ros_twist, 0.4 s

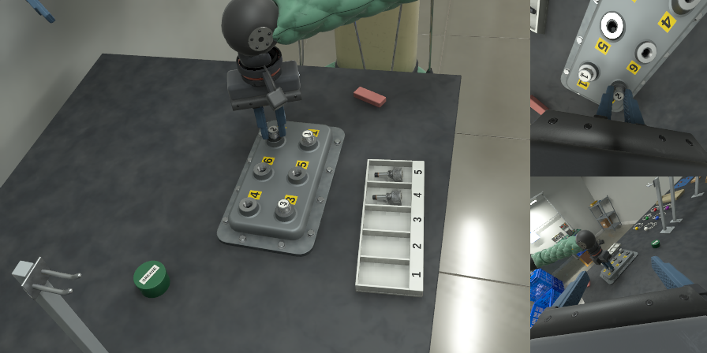R 814 -272 285, 47 84 -27, 80 -54 -27, 110. L 847 59 64, 0 0 -100, 41 -91 0, 19. Camera 1468 388 718, -58 -34 -74, -35 92 -15

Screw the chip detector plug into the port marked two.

right_twist: {linear: {x: 0.000, y: 0.000, z: 0.000}, angular: {x: 0.00, y: 0.00, z: 0.00}}
right_gripper: {position: 0.110}
left_twist: {linear: {x: 0.000, y: 0.000, z: 0.000}, angular: {x: 0.00, y: 0.00, z: -2.07}}
left_gripper: {position: 0.000}
